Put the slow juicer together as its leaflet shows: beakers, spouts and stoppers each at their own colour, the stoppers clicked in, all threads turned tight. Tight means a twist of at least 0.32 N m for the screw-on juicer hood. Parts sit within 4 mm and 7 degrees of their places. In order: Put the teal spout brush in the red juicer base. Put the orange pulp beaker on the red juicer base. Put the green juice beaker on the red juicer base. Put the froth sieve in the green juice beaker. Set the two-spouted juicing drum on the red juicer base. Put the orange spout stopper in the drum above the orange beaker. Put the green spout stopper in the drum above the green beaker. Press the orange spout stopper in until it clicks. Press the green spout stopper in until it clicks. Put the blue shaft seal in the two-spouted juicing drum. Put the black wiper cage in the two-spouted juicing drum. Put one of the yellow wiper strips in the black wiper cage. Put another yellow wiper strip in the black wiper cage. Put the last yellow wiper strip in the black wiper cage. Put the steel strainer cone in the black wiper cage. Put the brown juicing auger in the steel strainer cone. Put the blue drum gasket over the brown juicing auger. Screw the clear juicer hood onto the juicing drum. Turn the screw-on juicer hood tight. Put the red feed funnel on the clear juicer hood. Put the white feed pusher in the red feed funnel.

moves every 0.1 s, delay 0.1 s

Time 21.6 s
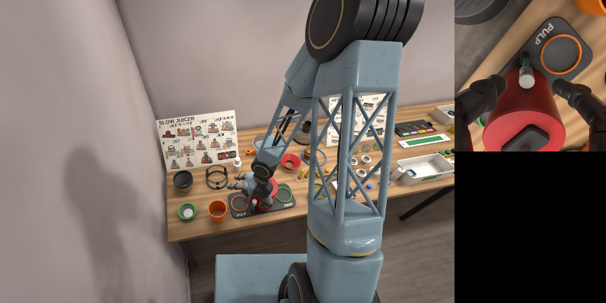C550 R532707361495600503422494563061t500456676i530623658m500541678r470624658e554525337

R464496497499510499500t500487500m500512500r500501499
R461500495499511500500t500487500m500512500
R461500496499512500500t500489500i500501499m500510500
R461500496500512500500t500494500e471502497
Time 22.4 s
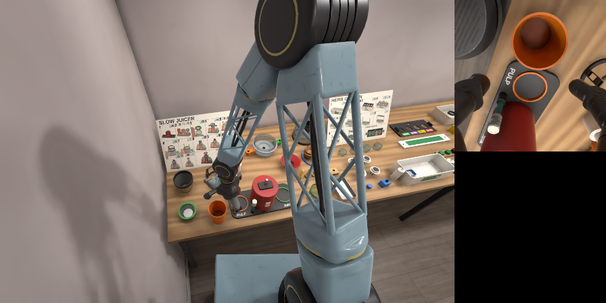C550 R500706357498600502447498585098t500438676i530624657m500559678r470625657e529527333

R482508498500503500500
R492506500
hold
hold
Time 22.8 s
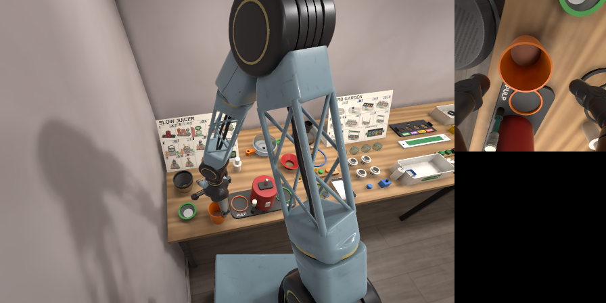C550 R494708356499600502451498587098t500438676i530624657m500560678r470625657e524529334

hold
R501509498
R502519496
R501525496
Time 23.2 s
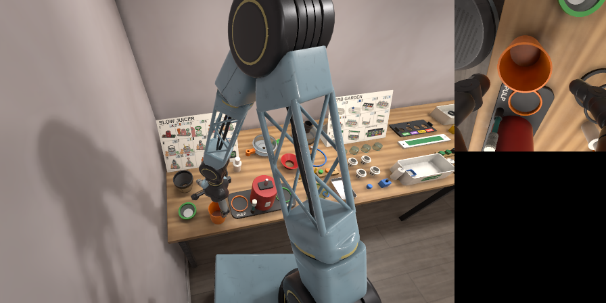C550 R494710356499600502451498587098t500438676i530624657m500560678r470625657e521531336

R501526497
R501521498
R501513500
R500506500
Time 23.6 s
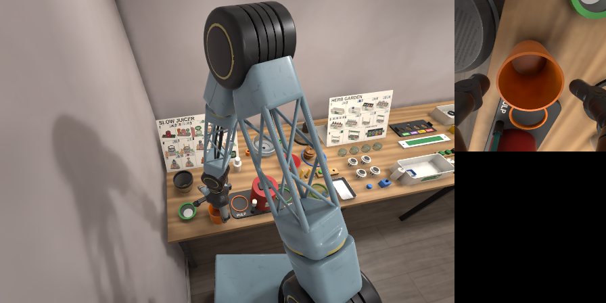C550 R494720354499600502451498587098t500438676i530624657m500560678r470625657e512538339

hold
hold
hold
Rt500502500m500498500
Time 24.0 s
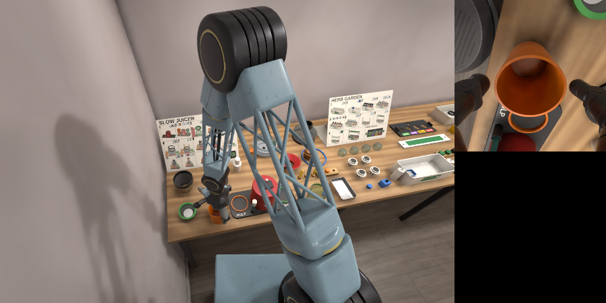C550 R494721355499600502451498587098t500438676i530624657m500560678r470625657e511538339

R500500500500501500500t500505500m500495500
hold
Rm500495500
Rt500502500m500495500
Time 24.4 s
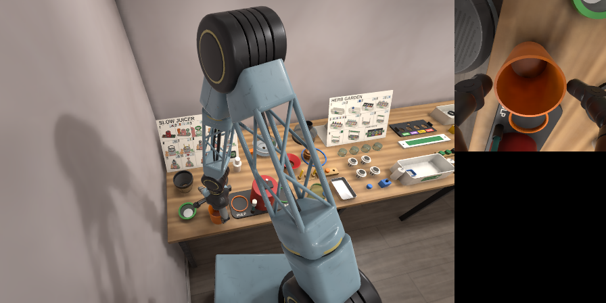C550 R494721355499600502451498587090t500442676i530624657m500555678r470625657e511538339

Rt500502500m500495500
Rt500502500m500495500
Rt500503500m500495500
Rt500505500m500495500
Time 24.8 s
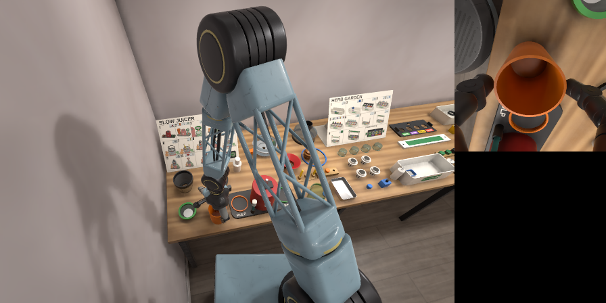C550 R494721355499600502451498587083t500444676i530624657m500550678r470625657e511538339

Rt500505500m500495500
Rt500501500m500499500
Rt500504500i500498502m500492499r500498502
Rt500510500i500493506m500484498r500493506
R500498500t500515499m500477496r500493506
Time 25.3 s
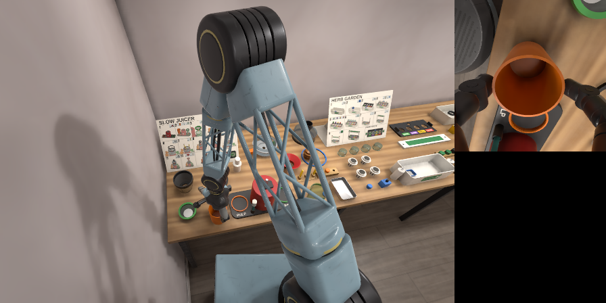C550 R494721355499600502451498587077t500446676i530622659m500547678r470623659e511538339

R500490500i500492506m500479497r500492506
R500479500500499500500t500516498i500492506m500478496r500492506
R501465500i500492506r500492506
R503454501i500492505r500492505
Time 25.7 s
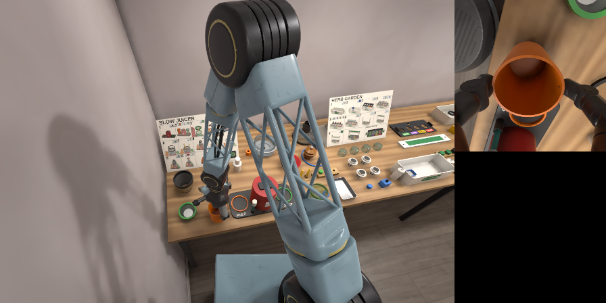C550 R494713355499600502451497587075t500447676i530613666m500546678r470613666e519531335

R510447506i500492505m500477496r500492505e549465472
R519447511499501500500i500492505r500492505e543467466
R532462519499502500500i500492505r500492505e533477473
R543482526499502500500i500492504r500492504e523490489
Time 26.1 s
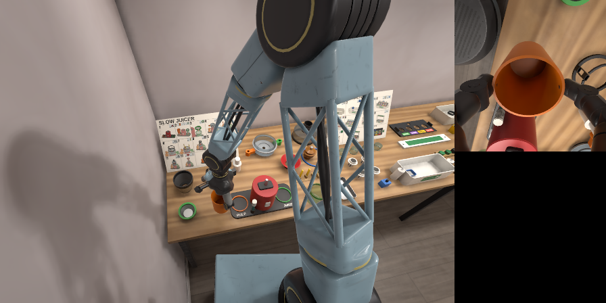C550 R502692360499600503452497588075t500447676i530603672m500546678r470603672e536518323

R545508529499502500500e515505513
R540527526500502500500
R528540517i500496502r500496502
R516543509
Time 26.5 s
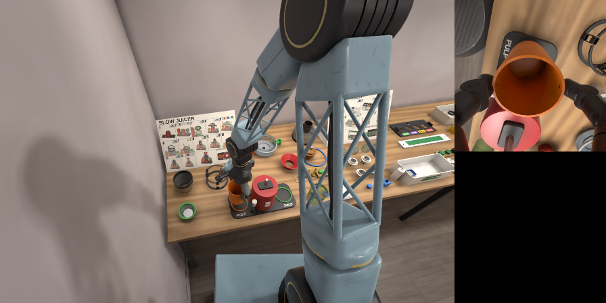C550 R518701370498600502454498589075t500447676i530597675m500546678r470597675e541524333

R506534504
R501522501
R501510499
R500504499
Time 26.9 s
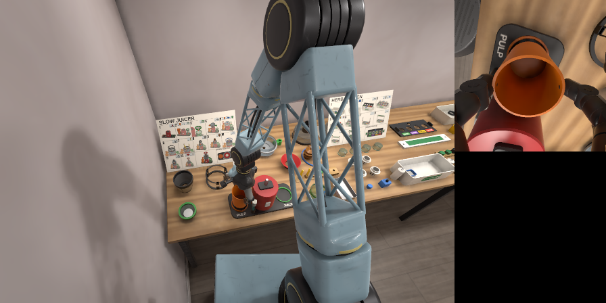C550 R520712371499600502454498589075t500448676i530594677m500546678r470595677e537531342

hold
hold
R501502500
R501505500
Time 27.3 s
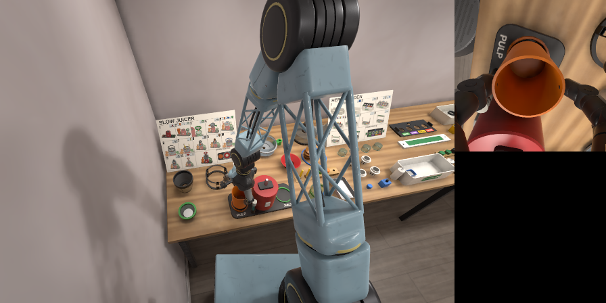C550 R520713371499600502454497589075t500447676i530594677m500546678r470595677e536532342

R500507501501500500500
R500509500
R500510499501500500500
R500509500
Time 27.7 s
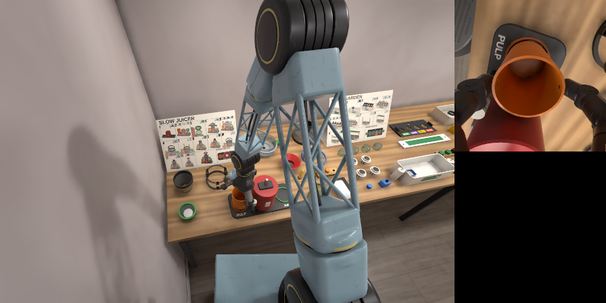C550 R520716371499600503454496589075t500447676i530594677m500546678r470595677e533535345

R500505500
hold
hold
R500500500500501500500t500511499m500483497
